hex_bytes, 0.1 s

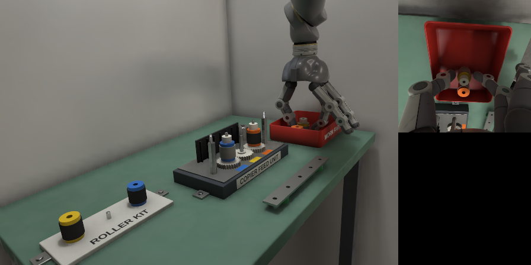R 260 236 771, 0 100 0, 75 0 -67, 39, tips 0 -32 176, 30 114 165, 0 30 178, -30 118 163. Camera 276, -3 30 96, 100 9 0

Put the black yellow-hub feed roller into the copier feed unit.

7F17FC716800800800BE28008008008008237E3800800800800800800
